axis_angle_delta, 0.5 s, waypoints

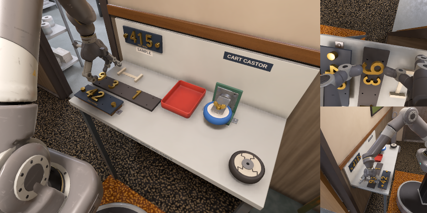R 611 237 52, 1 0 -100, 99 -11 1, 46, tips 0 -37 159, 30 108 170, 0 32 160, -30 109 170. Base. Camera 26 -304 597, 64 27 -72, 35 -93 -4

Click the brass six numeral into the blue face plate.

position: -2.9 -2.4 1.3; rotation: 0.00 0.00 1.00 44.2; gripper: 3.2; thumb: 0.0 0.5 -0.2; index: 0.0 0.1 0.0; middle: 0.0 -0.9 -0.3; ring: 0.0 -0.8 0.4
base: 0.0 0.0 0.0
